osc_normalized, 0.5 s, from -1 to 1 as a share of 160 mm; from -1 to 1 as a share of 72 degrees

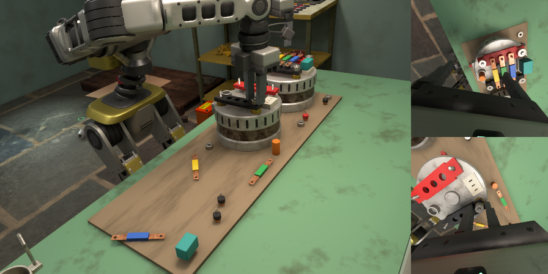R 505 -54 992, 0 0 -100, 95 -30 0, 26. L 390 270 1032, 0 0 -100, 87 -48 0, 110. Base. Camera 890 -689 1338, -56 64 -52, 79 61 -10

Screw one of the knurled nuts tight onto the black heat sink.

[0.000, -0.004, 0.001, 0.000, 0.000, 0.480, 0.52, 0.000, 0.000, 0.000, 0.000, 0.000, 0.000, -1.00, 0.000, 0.000, 0.000]
